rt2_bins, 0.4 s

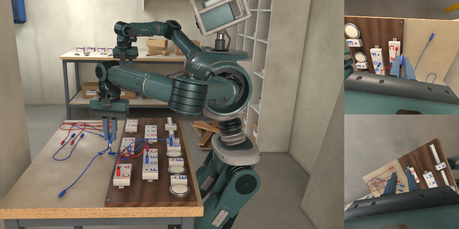R 405 -329 1138, -7 -25 -96, -97 25 0, 26. L 415 282 1045, 1 -1 -100, 98 -19 1, 11. Base. Camera 285 1222 1432, -6 -95 -31, -100 6 3

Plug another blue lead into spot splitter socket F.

0 128 128 128 128 128 128 194 70 106 115 52 142 137 238 128 128 128
